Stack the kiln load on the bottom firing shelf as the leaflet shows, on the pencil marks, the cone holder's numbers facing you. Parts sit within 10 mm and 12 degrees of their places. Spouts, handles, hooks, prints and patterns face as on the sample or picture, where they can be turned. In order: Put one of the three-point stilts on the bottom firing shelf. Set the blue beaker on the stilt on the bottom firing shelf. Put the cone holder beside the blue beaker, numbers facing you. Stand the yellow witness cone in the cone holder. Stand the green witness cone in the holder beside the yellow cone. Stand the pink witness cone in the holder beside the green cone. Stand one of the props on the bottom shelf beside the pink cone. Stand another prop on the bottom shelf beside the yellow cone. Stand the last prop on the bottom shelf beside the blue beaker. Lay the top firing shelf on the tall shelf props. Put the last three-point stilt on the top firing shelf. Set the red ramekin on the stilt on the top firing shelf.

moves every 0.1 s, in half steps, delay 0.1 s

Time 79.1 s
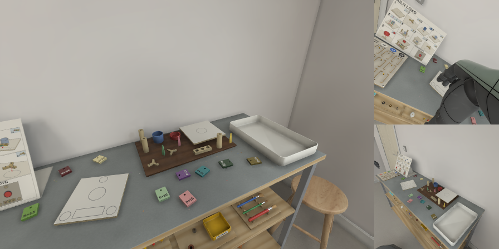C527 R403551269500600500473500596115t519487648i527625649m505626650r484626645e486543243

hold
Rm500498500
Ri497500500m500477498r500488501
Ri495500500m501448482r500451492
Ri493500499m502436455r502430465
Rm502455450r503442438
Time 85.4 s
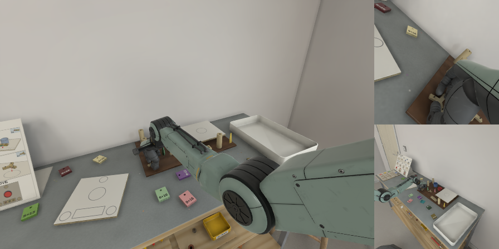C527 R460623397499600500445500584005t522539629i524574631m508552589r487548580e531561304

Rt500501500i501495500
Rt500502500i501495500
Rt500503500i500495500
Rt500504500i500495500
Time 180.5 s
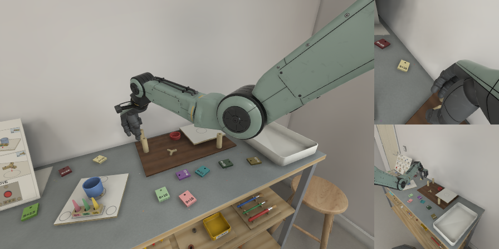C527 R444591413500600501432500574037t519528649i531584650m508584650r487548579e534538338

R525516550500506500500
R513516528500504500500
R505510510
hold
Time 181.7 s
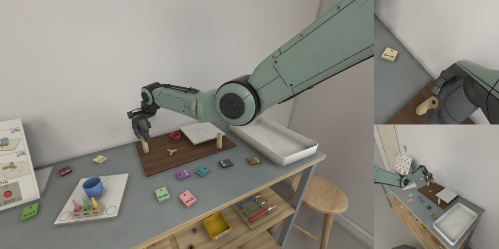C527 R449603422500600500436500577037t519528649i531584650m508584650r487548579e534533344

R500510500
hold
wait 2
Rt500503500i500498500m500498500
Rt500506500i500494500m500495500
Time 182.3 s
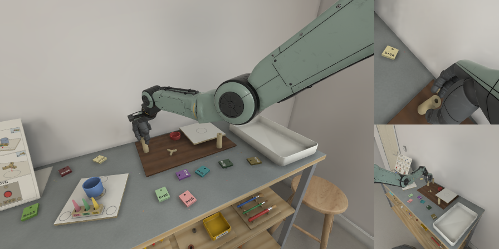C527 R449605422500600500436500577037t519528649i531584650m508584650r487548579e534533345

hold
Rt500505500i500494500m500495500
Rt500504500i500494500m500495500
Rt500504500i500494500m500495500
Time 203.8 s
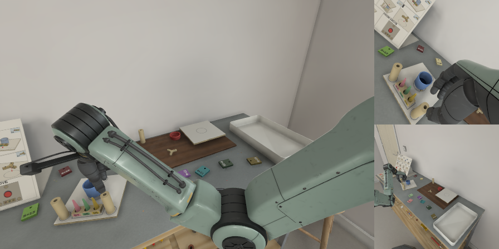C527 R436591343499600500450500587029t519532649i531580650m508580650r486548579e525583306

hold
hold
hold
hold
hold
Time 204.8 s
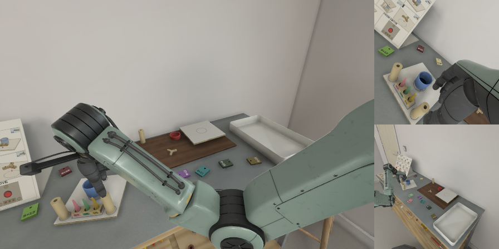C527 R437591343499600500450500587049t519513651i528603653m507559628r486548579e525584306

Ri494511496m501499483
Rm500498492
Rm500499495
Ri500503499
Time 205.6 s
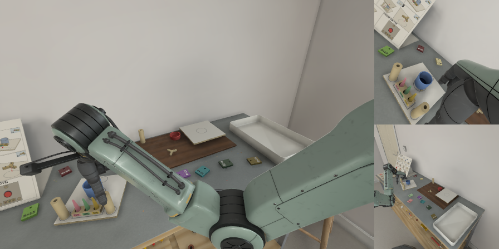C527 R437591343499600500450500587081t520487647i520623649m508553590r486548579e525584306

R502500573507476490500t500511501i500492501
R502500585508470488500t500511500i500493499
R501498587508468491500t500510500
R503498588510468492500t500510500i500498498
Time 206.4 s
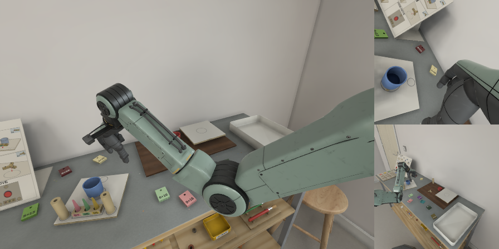C527 R438591378511598514419501558048t520512649i520606650m508553590r486548579e525579325

R504498586513468494500t500509500i500489500
R505500587514470497500t500509500i500490500
R505500587514470497500t500502500i500490500
R505502587514468497500t500502500i500495500
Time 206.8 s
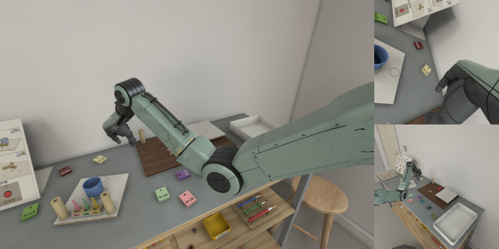C527 R438591398511596526407501537029t520524649i520592650m508553590r486548579e525575335

R504500586514468497500t500498500i500499500
R505500587514470500500t500510498i500491498m500500498r500500499
R506500585514470500500t499501500i499498500m500500499r500500501
R506502585514468500500t500503500i500497500r500500501
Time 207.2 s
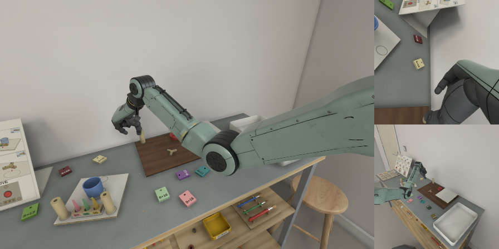C527 R439591418506592538401501514024t520526648i520586650m508552590r486548579e527569346

R506502585513468502500t501515497i502485497m500500498r500501498
R507506581513472502500t500499500i500501500m500500501r501500500
R506516561511478502500i499505501
R504522538508484503500r500500501
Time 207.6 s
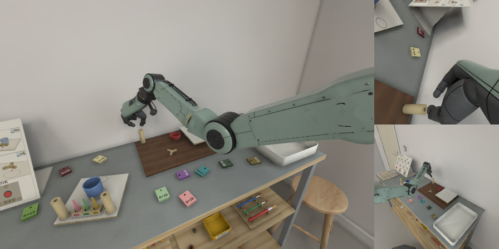C527 R440592437496588548400501490008t520537647i521576648m508552588r487549579e529560357

R501516517505490503500
hold
hold
hold
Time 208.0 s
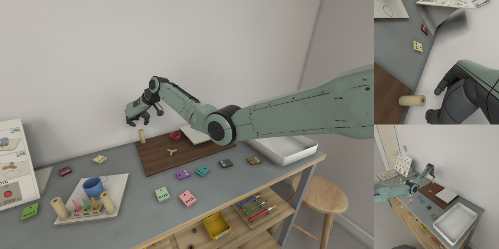C527 R440595443491586550402500482022t519527648i520584650m508552590r487549580e531558360

hold
hold
R498516499
R499534497
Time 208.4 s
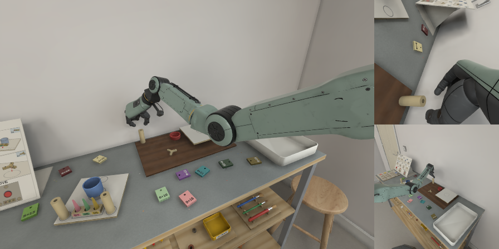C527 R440595443491586551402500482022t519527648i520585650m508552590r487549580e531558360

R501540498
R500538500
R500530500
R500520500
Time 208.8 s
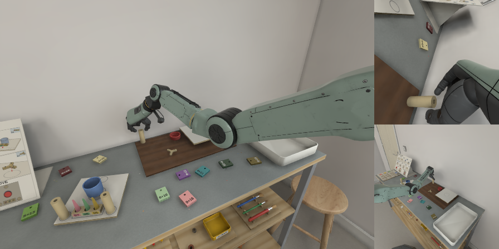C527 R440604442491586550402500482022t519527648i520585650m508552590r487549580e531559359

R500508500
hold
hold
Rt500504500i500496500
Rt500505500i500494500
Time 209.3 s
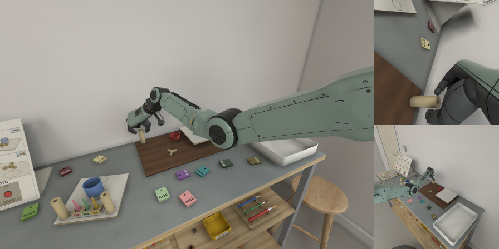C527 R440605442491586550402500482022t519527648i520584650m508552590r487549580e531560359

Rt500505500i500494500
Rt500504500i501494500
Rt500503500i501494500
Rt500503500i501494500
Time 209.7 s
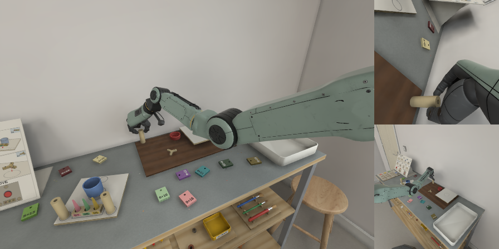C527 R440606442491586550402500482012t519533648i521577650m508552590r487549580e531560359

Rt500504500i500498499
Rt500504499i500495498m500500499
Rt501508498i501491497m500500497r500500497
Rt502512496i502487496m500500496
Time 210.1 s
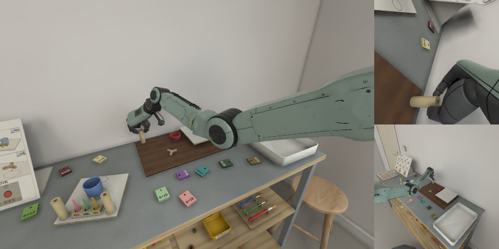C527 R440606442491586550402500482010t519534649i521574650m508552589r487549579e531560359

Ri502488497m500500496r500500496
Rt502512497m500500496r500500497
Rm500500496r500500497
Rm500500496r500500497
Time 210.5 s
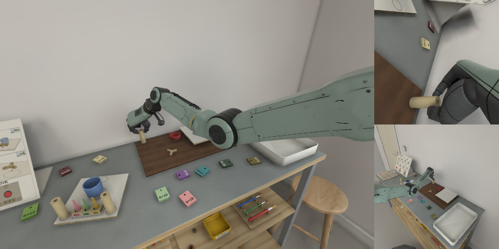C527 R440606442491586550402500482009t519535648i521573650m508553584r487549575e531560359

hold
R499486497500502500500m500500496r500501497
R497460491500506500500
R487448468500512500500m500500497r500501497
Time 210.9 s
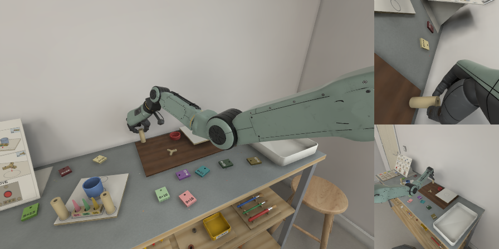C527 R440603442491586551401500483009t519535648i521573650m508553579r487549571e531560359

R473456435501518498500m500501497r500501497
R462472408501524498500
R456484399500526500500
R456490399500524500500r500501499
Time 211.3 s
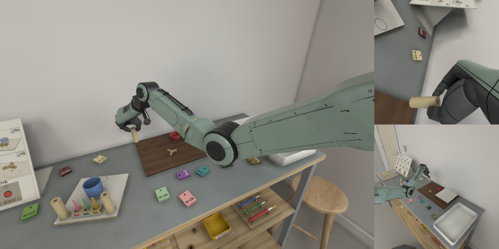C527 R434595427499586552400500498009t519535648i521573650m508554576r487551568e528566350

R460492400500524500500
R460494400498524499500
R457494401501524498500
R458496399501524498500
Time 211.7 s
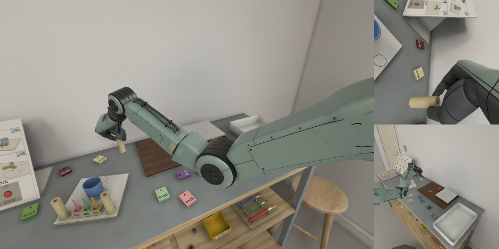C527 R425593405509586550401500517009t519535648i521573650m508554576r487551567e522571336

R458498399500524500500
R460502407500524500500
R466510416498522499500
R477520440500516500500
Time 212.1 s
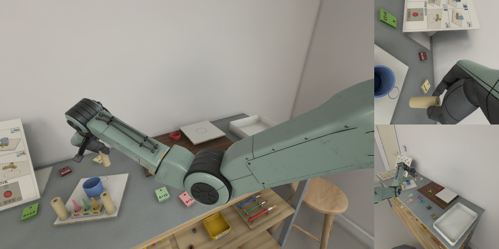C527 R417594383518586548406500535009t519535648i521573650m508554576r487551567e514569323

R488532471500508500500
R495530492500504500500
R500514500
hold
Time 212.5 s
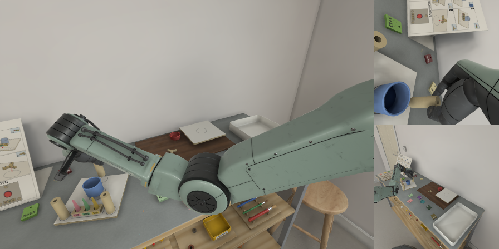C527 R414599377521586547409500541009t519535648i521573650m508554576r487551567e511568317

hold
hold
R499516502499500502500
R499532502499500504500
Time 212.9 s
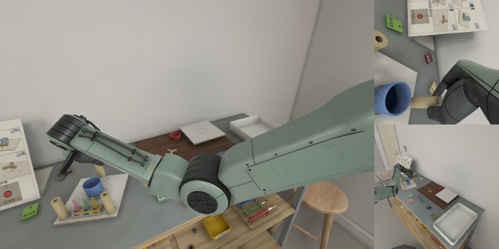C527 R414600377521586547409500541009t519535648i521573650m508554576r487551567e512568317

R499530502
R500518500
R500508500
hold
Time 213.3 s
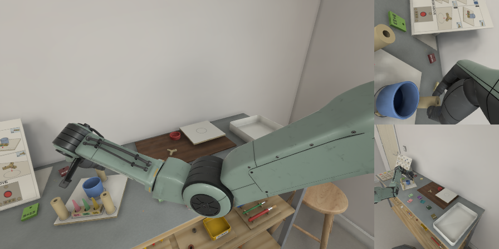C527 R414606377520586547409498541009t519535648i521573650m508554576r487551567e513570317

hold
Rt502509498i501492498
Rt500503499i500497499
Rt500499500i500501500
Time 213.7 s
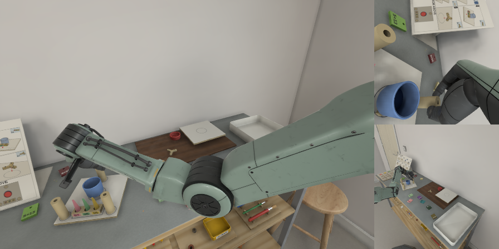C527 R414605377519586547409498541010t519535648i521573650m508554576r487551567e513570317

hold
Rt500499500i500501500
hold
Rt500497500i499503500
Rt500495500i499507500m500499503r500499504
Rm500500505r500499506
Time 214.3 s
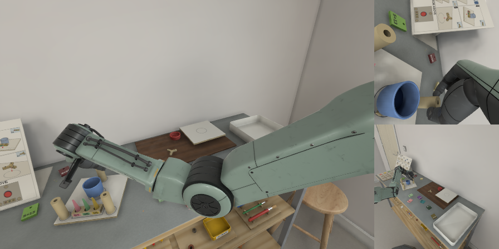C527 R414606377519586547409498541013t519532648i521576650m508554576r487551567e513570317

Rt501499501m500499509r500499506
R500496500r500499506
R500474500m500501505r500499506
R500450500t500501500m500500503r500499505
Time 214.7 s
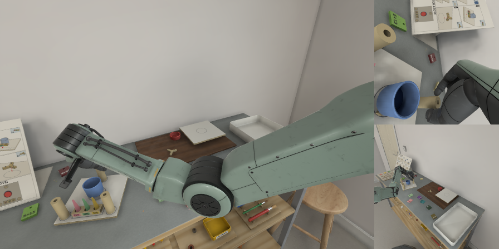C527 R414605377520586547409498541019t519529649i520582650m508552584r487550574e513570317

R500438500m500500503r500499503
R502440501
R502462501m500500502
Rm500500502
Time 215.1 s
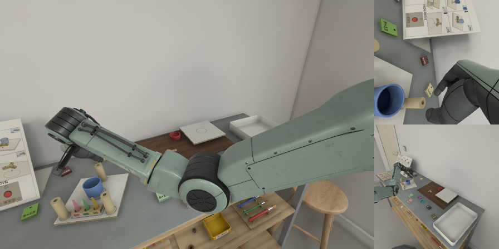C527 R414593377519586547409498541019t520530649i520583650m508552588r487549579e511567318

hold
hold
hold
Rt500496501i500506501m499500505r500500501
Rt499483502i500517502m499502523r500498516
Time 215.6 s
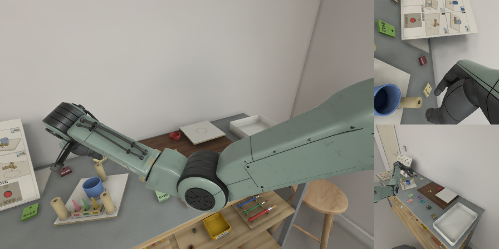C527 R414592377519586547409498541019t520530649i520583650m508552590r487548580e511567318

Rt500468501i501532501m497526549r498513546
Rt500466498i506533498m497564552r497547562
Rt501474496i507523497m498561533r497576545
Rm500540509r500555518
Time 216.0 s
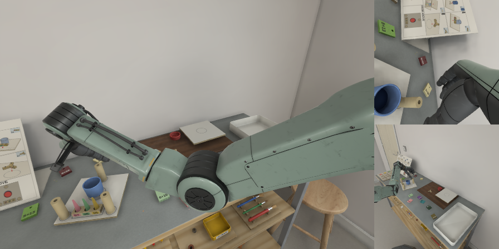C527 R414592377520586547409498541092t519496650i524619651m505595648r484576640e511567318

Ri502504499m501520500r501527500
Rr500513498
R502502501
R508520505497500501500m500501500
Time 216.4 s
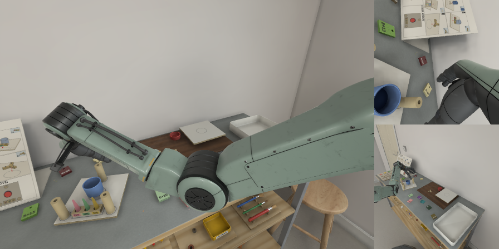C527 R414592377519586547409498541115t520487647i527625649m505625650r484623646e511567318

R521538511493500503500
R550536530487500508500
R576522547485500512500
R590508556482500512500
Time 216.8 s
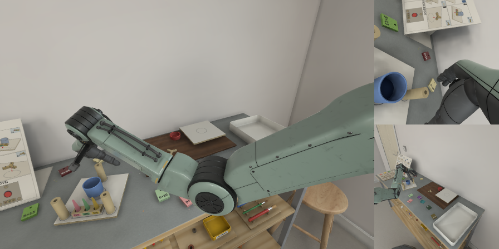C527 R422599382516590541409497541115t520487647i527625649m505626650r484627645e516573320

R592502557481502511500
R588500555481502511500
R588500555482500512500
R590500556482500512500
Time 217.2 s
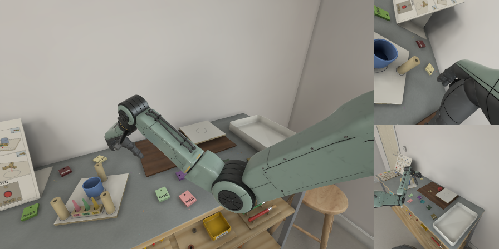C527 R441599393506596528409494542115t520487647i527625649m505626650r484627645e531583328

R592500557481500511500
R590500556481500511500
R590500556481500511500
R588500555481500511500
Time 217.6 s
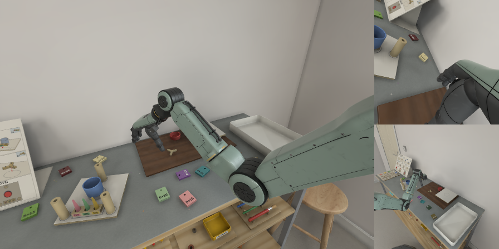C527 R461600405497599515410491542115t520487647i527625649m505626650r484627645e544588335

R588502555482500512500
R590502556482498512500
R590500556481498511500
R590500556481500511500
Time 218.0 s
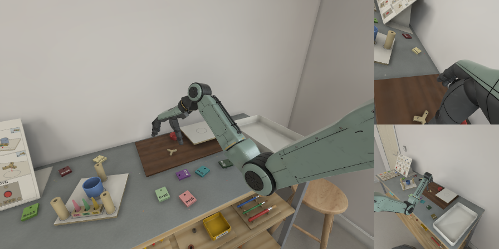C527 R480600417487599501410488543115t520487647i527625649m505626650r484627645e556589343

R588502555482500512500
R584506550483498511500
R576508547485498509500
R557516537488498507500
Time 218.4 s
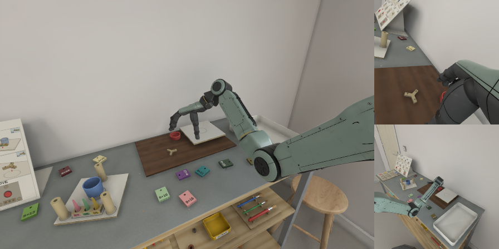C527 R499600428478597487411485543115t520487647i527625649m505626650r484627645e566587352

R538522522492500505500
R518516509496500502500
hold
hold
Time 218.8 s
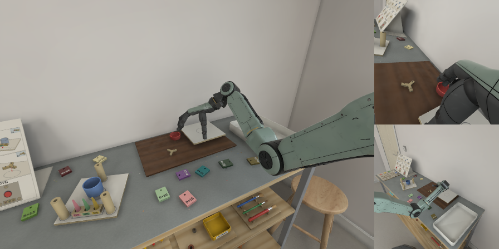C527 R506604432474595482411484543115t520487647i527625649m505626650r484627645e571585356

hold
hold
R499522502
R499544502
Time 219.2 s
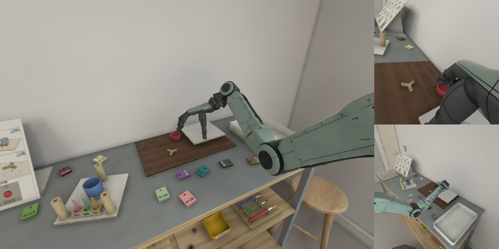C527 R506604432475595482411484544115t520487647i527625649m505626650r484627645e571585356

R500552500
R500550500
R500538500
R500524500
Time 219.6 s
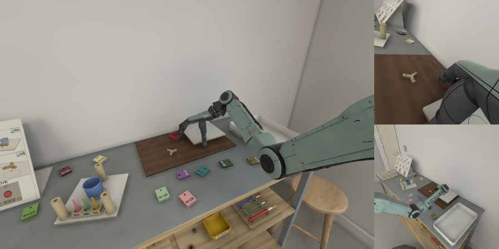C527 R506615432475595482411485544115t520487647i527625649m505626650r484627645e572587354

hold
R501504498502502501500
R503504502501510503500
R507504507501518503500t499501500
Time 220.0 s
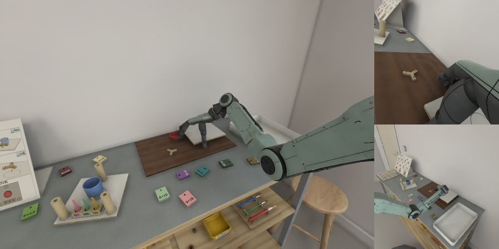C527 R506617432474595483412484545115t520486647i527625649m505626650r484627645e572587353

R509502508502522504500
R509502508502522504500
R509504508502522504500r499498501
R511504509502524504500t502502501r498498501
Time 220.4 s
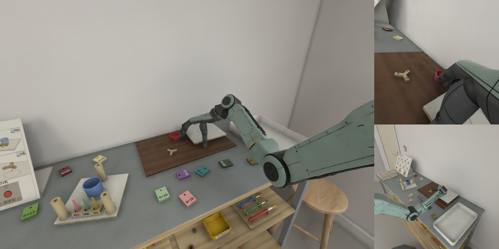C527 R507617434471595487420483557115t518486647i527625649m505626650r485628645e573590349

R512504508501524503500r498497501
R510504507501524503500r497497501
R510504507502524501500t503502501r497496501
R512504508502524501500
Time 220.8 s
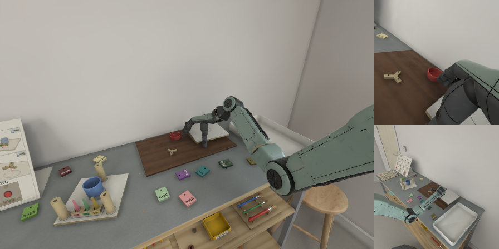C527 R509616436469595493430482569115t518486647i527625649m505626650r485628645e574593345

R512504508501522503500r497496501
R510504507499522502500t503502501r497496501
R509504504500516500500
R506504502
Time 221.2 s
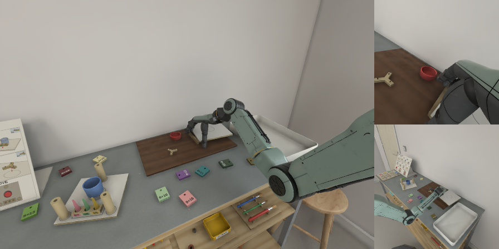C527 R510616438467594497440481578115t520487648i527625649m505626650r485627645e575595341

R503498499t501501500
R500486500
R497464501t499499500r501502500
R498450499t498499500r502502499
